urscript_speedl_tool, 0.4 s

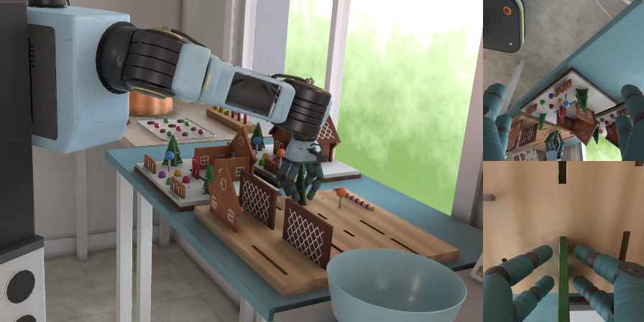R 168 488 1387, 0 100 -1, -89 0 -46, 21, tips 19 -18 131, 19 18 131, -19 18 131, -19 -18 131. L -394 308 1635, 42 90 -14, 34 -1 94, 112, tips 19 66 131, 19 -66 131, -19 -66 131, -19 66 131. Base. Camera 1352, 2 29 96, 100 -6 0

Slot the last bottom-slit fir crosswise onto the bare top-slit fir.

speedl(in_tool([-0.002, 0.002, 0.001, 0.00, 0.00, 0.00]), a=5) # right
rq_move(212) # right
set_thumb([0.000, 0.006, 0.000]) # right
set_index([0.000, -0.006, -0.001]) # right
set_middle([0.000, -0.005, 0.000]) # right
set_ring([0.000, 0.007, 0.000]) # right
speedl(in_tool([0.000, 0.000, 0.000, 0.00, 0.00, 0.00]), a=5) # left
rq_move(0) # left
set_thumb([0.000, 0.000, 0.000]) # left
set_index([0.000, 0.000, 0.000]) # left
set_middle([0.000, 0.000, 0.000]) # left
set_ring([0.000, 0.000, 0.000]) # left
set_base([0.000, 0.000, 0.000])
